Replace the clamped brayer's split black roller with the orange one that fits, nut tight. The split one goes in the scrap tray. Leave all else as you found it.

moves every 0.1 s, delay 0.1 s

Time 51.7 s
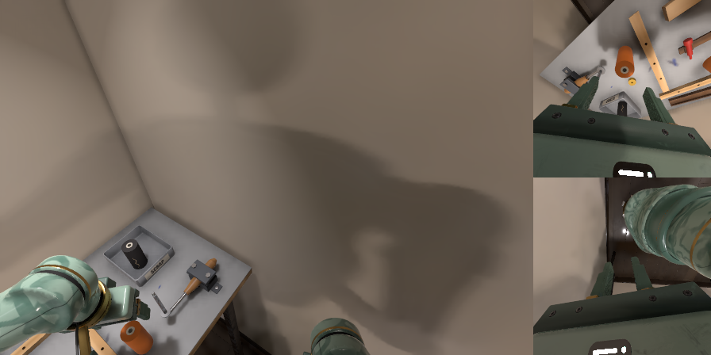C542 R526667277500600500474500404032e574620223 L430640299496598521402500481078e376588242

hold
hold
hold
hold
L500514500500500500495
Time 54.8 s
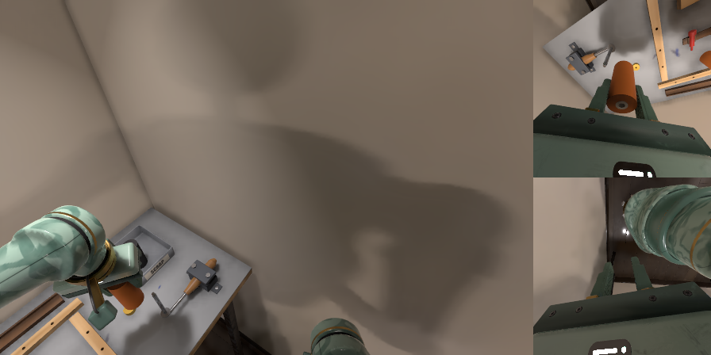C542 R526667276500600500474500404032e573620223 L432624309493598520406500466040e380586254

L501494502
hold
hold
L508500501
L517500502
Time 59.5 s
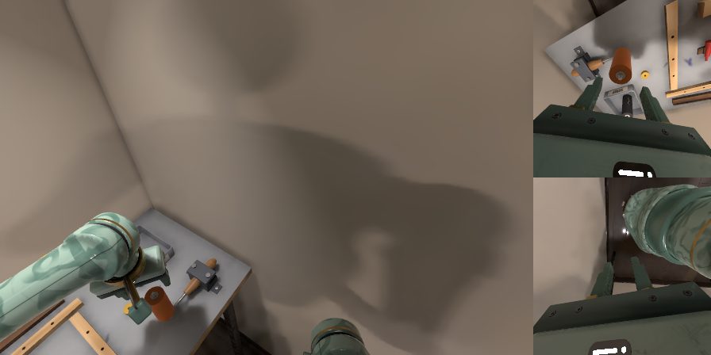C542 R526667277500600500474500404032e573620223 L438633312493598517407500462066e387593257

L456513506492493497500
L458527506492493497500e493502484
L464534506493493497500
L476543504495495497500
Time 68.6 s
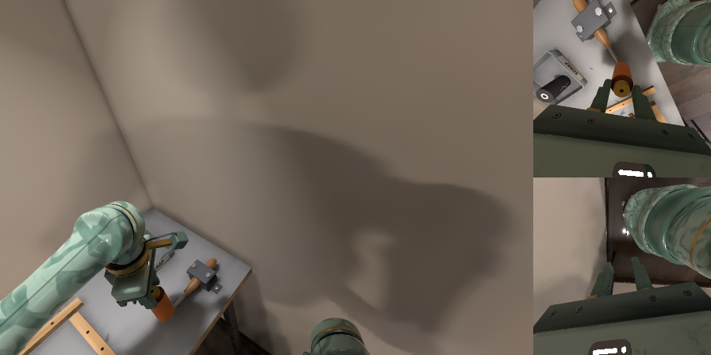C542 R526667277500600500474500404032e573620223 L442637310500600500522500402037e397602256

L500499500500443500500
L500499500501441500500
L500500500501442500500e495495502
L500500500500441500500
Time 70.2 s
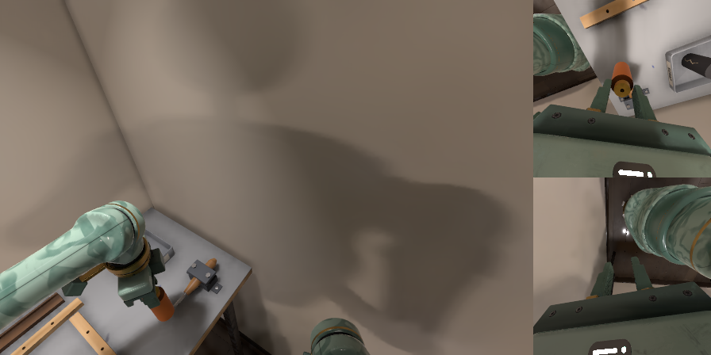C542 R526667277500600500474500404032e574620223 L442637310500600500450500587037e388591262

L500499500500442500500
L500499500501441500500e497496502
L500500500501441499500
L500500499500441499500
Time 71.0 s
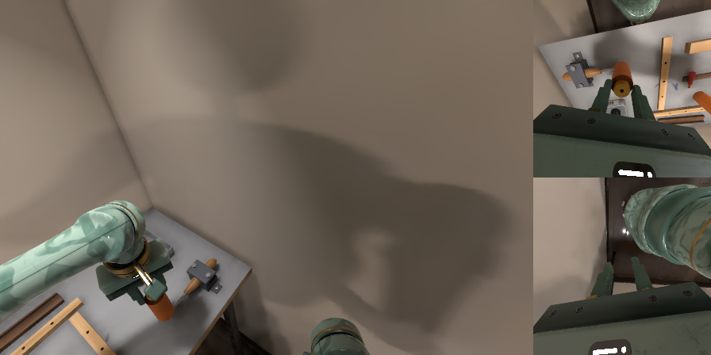C542 R526667277500600500474500404032e573620223 L442637310500600500423500436025e387588263

hold
L500499500500504500500
L500500500500525500500
L500500500500547500500e502505496
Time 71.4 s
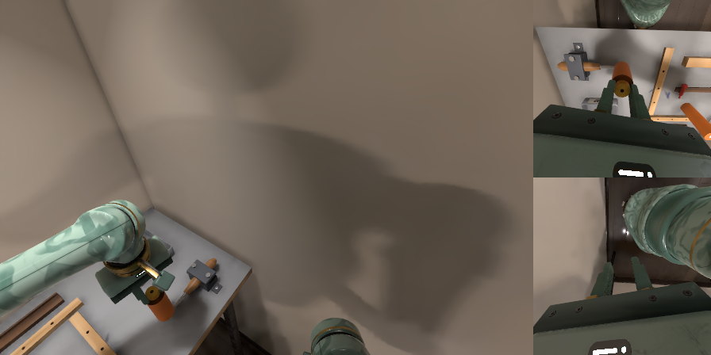C542 R526667276500600500474500404032e573620223 L442637310500600500429499429025e386587264

L500500500500557500500
L500500500500558500500
L500500500500559500500e503505498
L500500500500559500500
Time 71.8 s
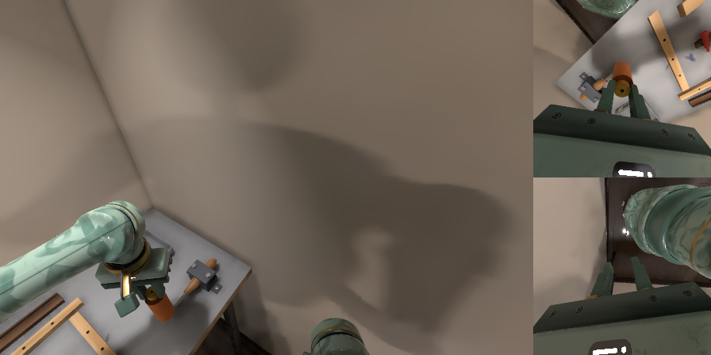C542 R526667277500600500474500404032e574620223 L442637310500600500400500499025e387589263

L500500500500559500500e504506497
L500500500500559501500
L500500500500559501500e504505498
L500500500499558500500
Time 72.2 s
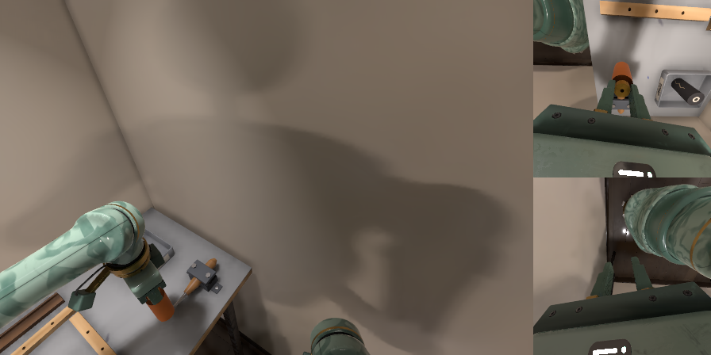C542 R526667277500600500474500404032e574620223 L442637310500600500437500577025e388591261

L500500500499559500500e504506498
L500500500500559500500
L500500500500559500500
L500500499500559501500e504506497
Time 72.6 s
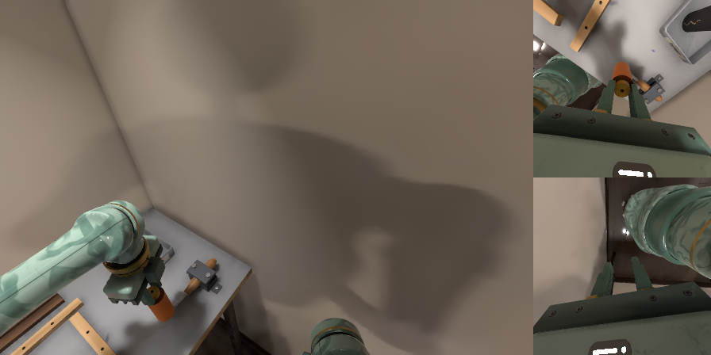C542 R526667277500600500474500404032e574620223 L442637310500600500519500598025e390594260

L500500499500559500500
L500500499500559500500e505507497
L500500499500559500500
L500500499500559500500e505506497
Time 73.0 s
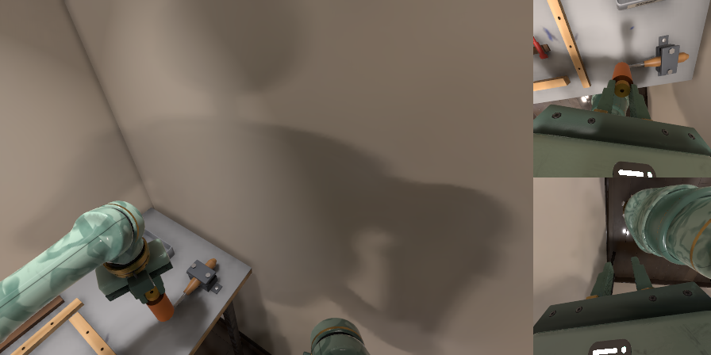C542 R526667276500600500474500404032e573620223 L442637310500600500588500547025e391596259

L500500499500559500500
L500500499499559501500e506506497
L500500499499559501500
L500500499500560500500e506507497
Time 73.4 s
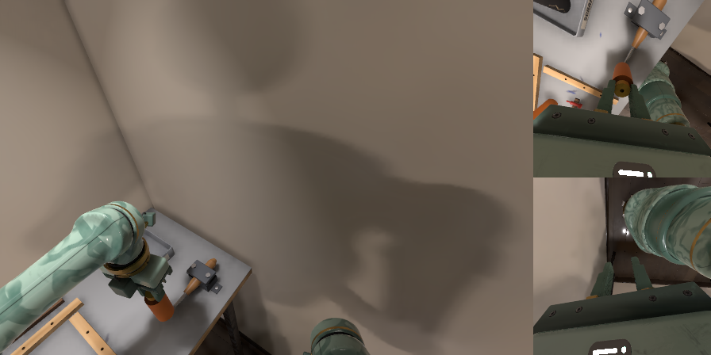C542 R526667276500600500474500404032e574620223 L442637310500600500592500461025e394598258

L500500499500559500500
L500500499499555500500e507507497
L500500499500534500500
L500500499500512500500
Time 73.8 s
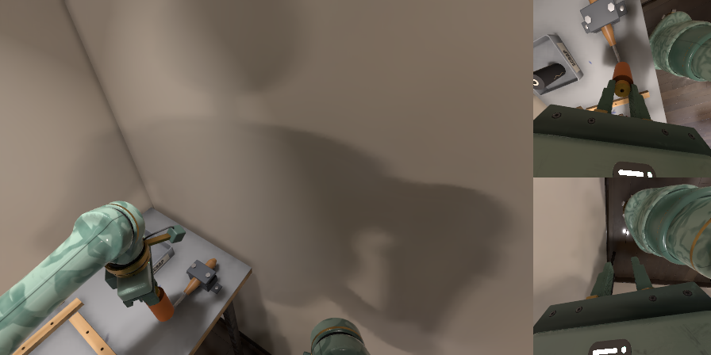C542 R526667276500600500474500404032e574620223 L442637310500600500530500405025e396601257

hold
hold
L500500499500500500512
hold
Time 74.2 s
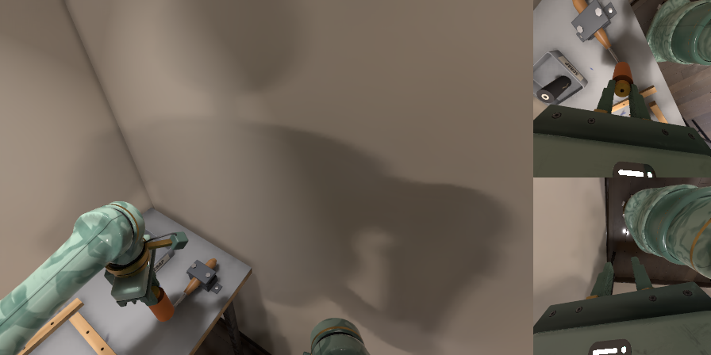C542 R526667276500600500474500404032e574620223 L442637310500600500519500402025e397602256

hold
hold
L500500500500496500500
L500500500500475500500
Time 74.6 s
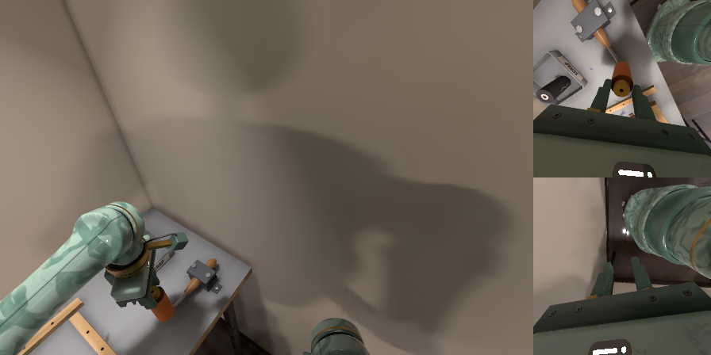C542 R526667277500600500474500404032e574620223 L442637310500600500520500402037e397602256

L500499500500453500500
L500499500500443500500e494494504
L500499500500441500500
L500500500500441500500e495495502
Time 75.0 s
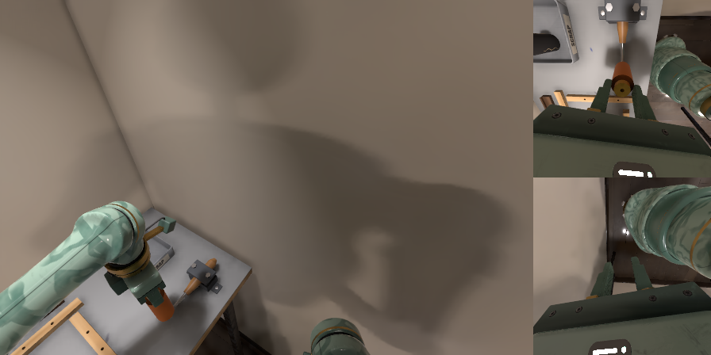C542 R526667277500600500474500404032e574620223 L442637310500600500578500437037e395599257

L500500500501442500500
L500500500501442500500
L500499500500441500500e496495502
L500499500500441500500
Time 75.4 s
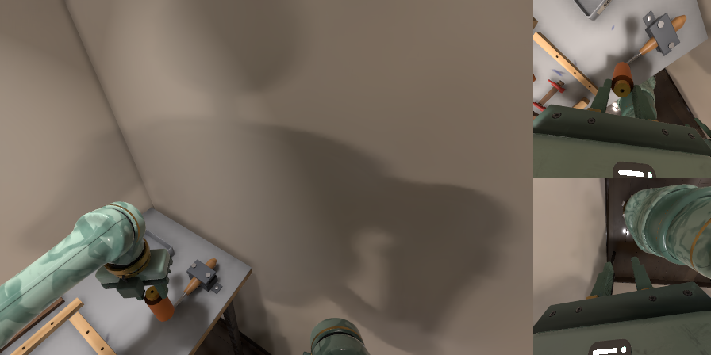C542 R526667277500600500474500404032e574620223 L442637310500600500598500520037e392597259

L501499500500441500500
L500499500501441500500e496495502
L500500500501441499500
L500500499500441499500
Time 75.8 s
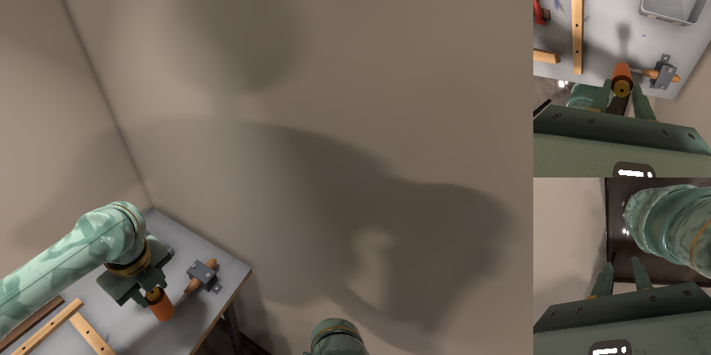C542 R526667277500600500474500404032e574620223 L442637310500600500546500589037e391594260

L500499499500441500500e497496503
L500499500500441500500
L501500500500441500500
L500500500500441500500e498496502
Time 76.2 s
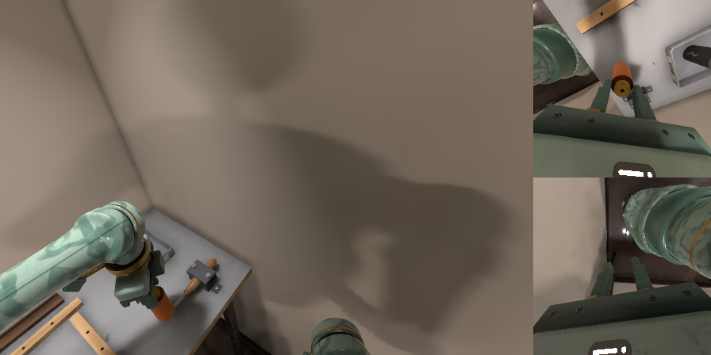C542 R526667277500600500474500404032e574620223 L442637310500600500460500592037e389592261

L499500500500441500500
L500499500500442499500
L500499500501441500500e497496501
L500500500501441500500
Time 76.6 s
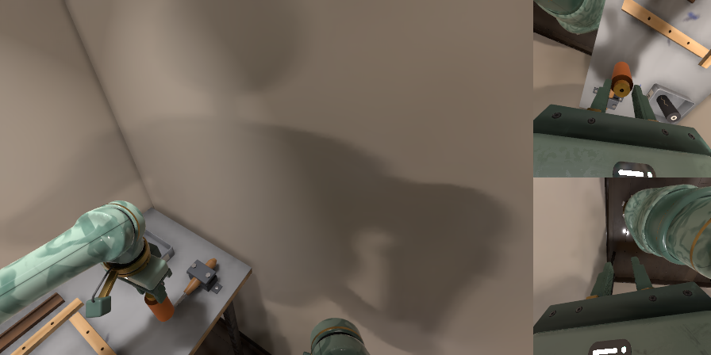C542 R526667277500600500474500404032e574620223 L442637310500600500404500527037e388590262

L501500500500441499500
L500499500500441499500e498497502
L500499499500445500464
L500499499500466500500
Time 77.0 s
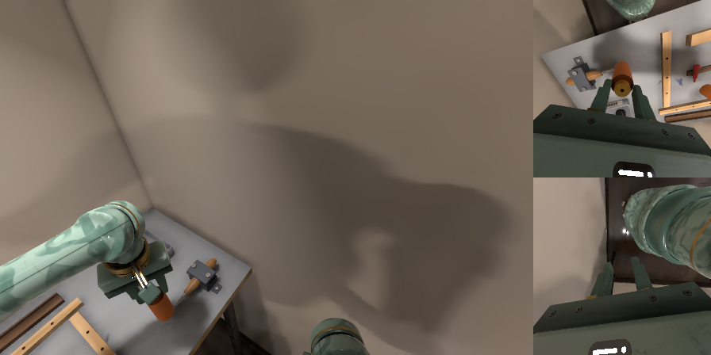C542 R526667277500600500474500404032e574619223 L442637310500600500418500443037e387588263

L500499500500488500500
hold
L500500500500505500500
L500500500500525500500
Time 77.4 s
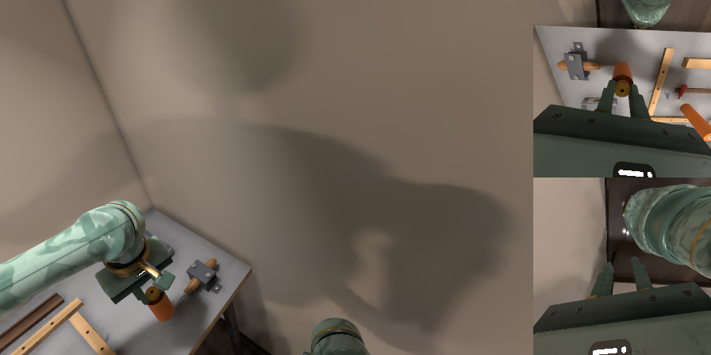C542 R526667277500600500474500404032e573620223 L442637310500600500431500428025e386588264

L500500500500547500500e502505497
L500500500500557500500
L500500500500558500500
L500500500500559500500e503505497
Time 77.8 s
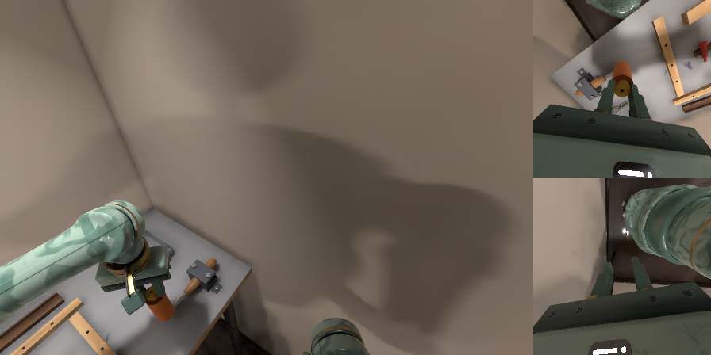C542 R526667277500600500474500404032e573620223 L442637310500600500401500488025e387589263

L500500500500559500500
L500500500500559500500e504505498
L500500500500559501500
L500500500500559501500e504505498
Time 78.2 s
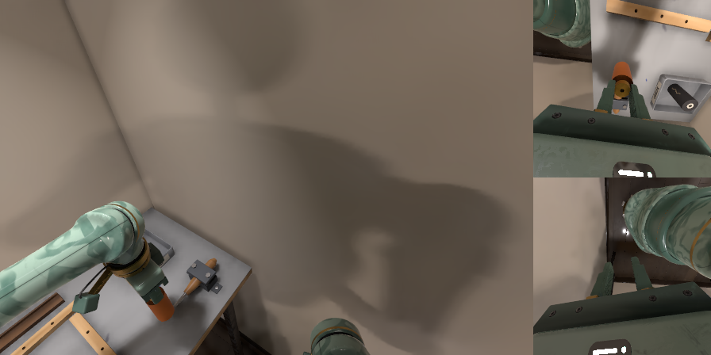C542 R526667277500600500474500404032e574620223 L442637310500600500428500570025e388591262

L500500500500559500500
L500500500500559500500e504506498
L500500500500558501500
L500500500500559501500e504506498
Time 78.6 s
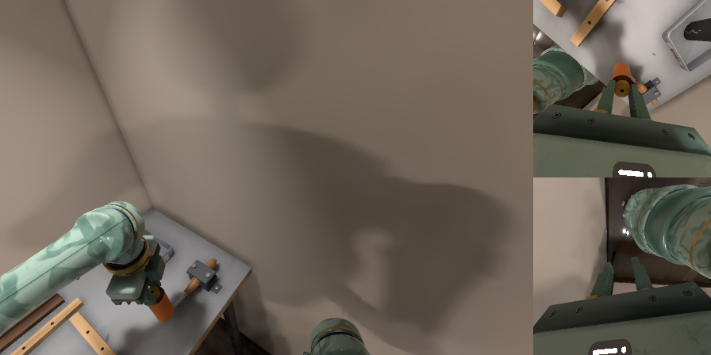C542 R526667277500600500474500404032e574620223 L442637310500600500509500600025e389593261

L500500500500559500500
L500500500500559500500e504505497
L500500499500559501500
L500500499500559500500e505506497
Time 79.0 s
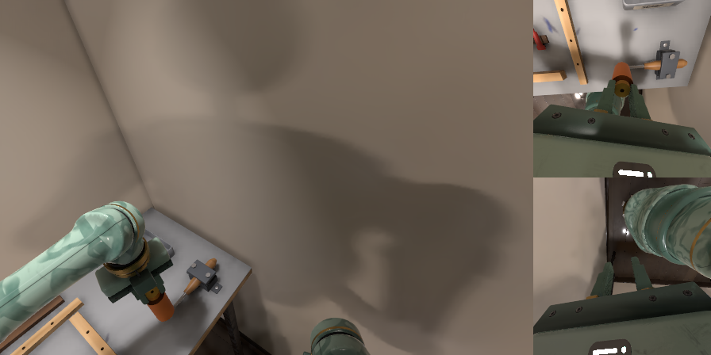C542 R526667277500600500474500404032e573620223 L442637310500600500583500556024e391595260

L500500499499559500500
L500500499499559501500e506506498
L500500499500559501500
L500500499500558500500e506507497
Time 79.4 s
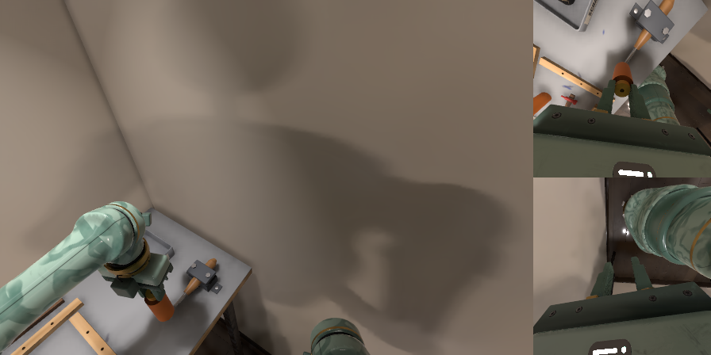C542 R526667276500600500474500404032e574620223 L442637310500600500596500471024e393598258

L500500499499558500500
L500500499500559501500e507506498
L500500499500555500500
L500500499500534500500
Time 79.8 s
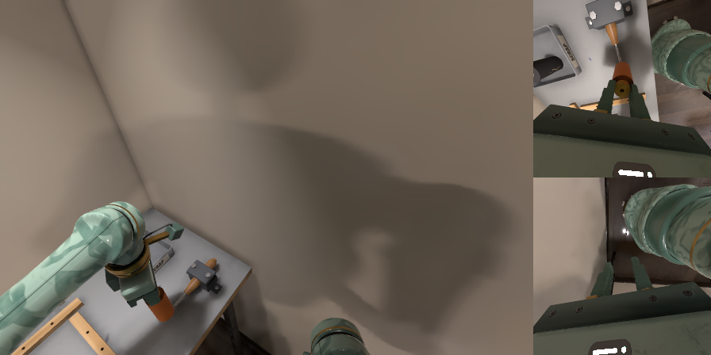C542 R526667276500600500474500404032e574620223 L442637310500600500539500408024e395600257

L500500499500512500500
hold
hold
L500500499500500500512
hold
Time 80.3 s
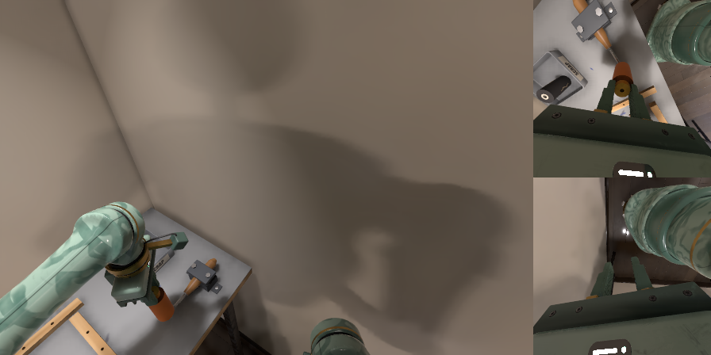C542 R526667276500600500474500404032e574620223 L442637310500600500520500402024e396601256

hold
hold
L500500500500496500500
L500500500500476500500e499498502
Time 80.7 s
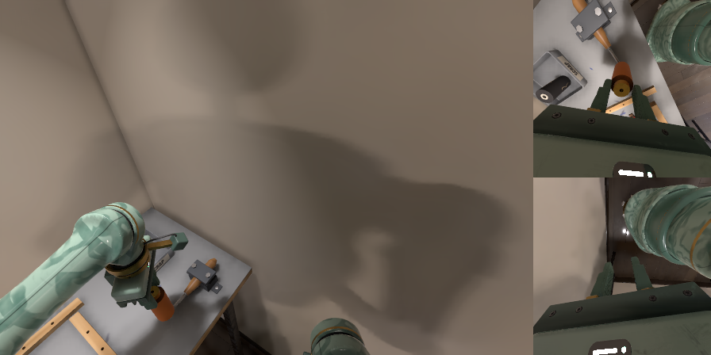C542 R526667277500600500474500404032e574620223 L442637310500600500520500402036e396601256

L500499500500453500500
L500499500500443500500e495494504
L500499500500441500500
L501500500500441500500e496495503
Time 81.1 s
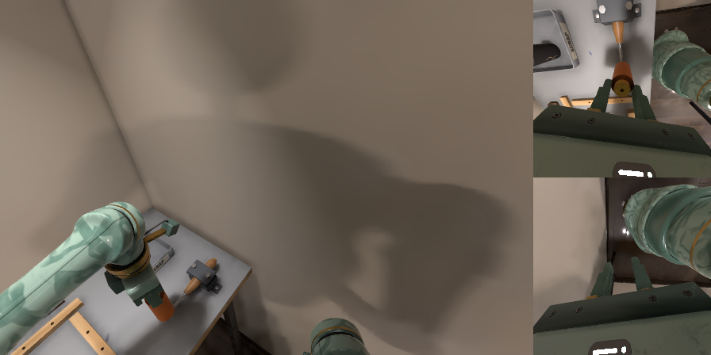C542 R526667277500600500474500404032e574620223 L442637310500600500570500429036e394599257

L500499500501441500500
L500499500501441500500
L500500500500441499500e496495502
L500500500500441499500
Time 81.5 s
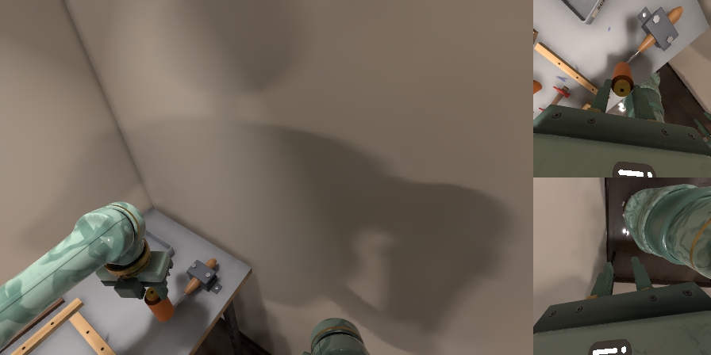C542 R526667277500600500474500404032e574620223 L442637310500600500600500509036e392596259

L500500500500441500500e497496502
L500499500500441500500
L500499500500441500500
L500499500501442500500e497496502
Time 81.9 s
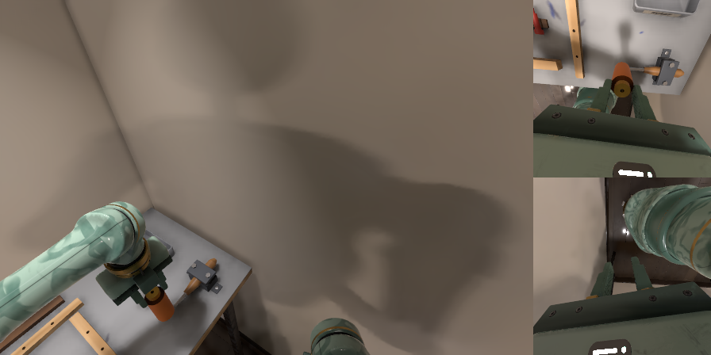C542 R526667277500600500474500404032e574620223 L442637310500600500555500583036e390594260

L500500499500442500500
L500500500500441500500e498497502
L500499500500441500500
L501499500500441500500
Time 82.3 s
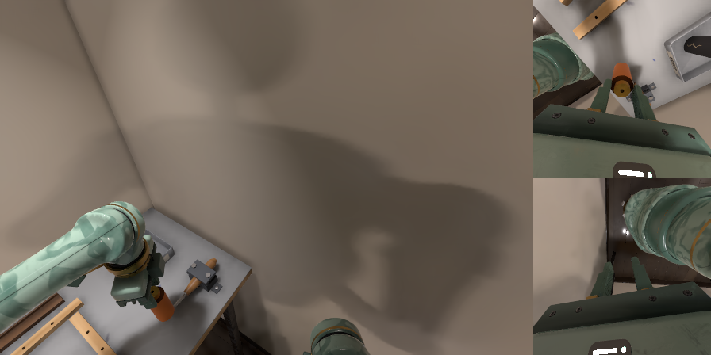C542 R526667277500600500474500404032e574620223 L442637310500600500471500596036e389592261

L500500500500441500500e498496502
L500500500501441499500
L500500499501441499500
L500499499500441500500e498496502
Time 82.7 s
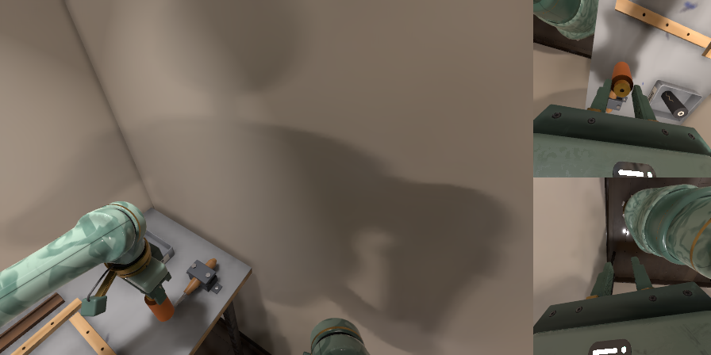C542 R526667277500600500474500404032e574620223 L442637310500600500407500538036e388591262

L500499500500441500500
L501499500500441500500
L500500500500445499464e498497501
L500500500500466499500
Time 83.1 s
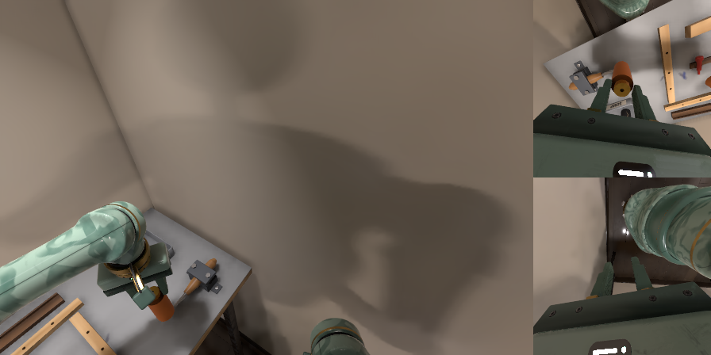C542 R526667277500600500474500404032e574620223 L442637310499600500412499452036e387588263

L500500500500488500500
hold
L500500500500504500500
L500500500500525500500
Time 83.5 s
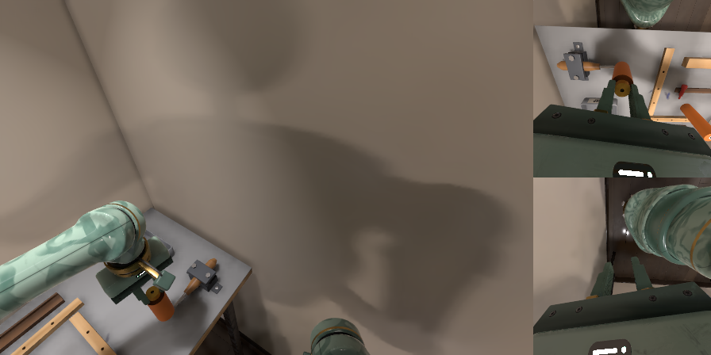C542 R526667277500600500474500404032e574620223 L442637310500600500431500428024e387588263

L500500500500547500500
L500500500500557500500e503506497
L500500500500559500500
L500500500500559500500
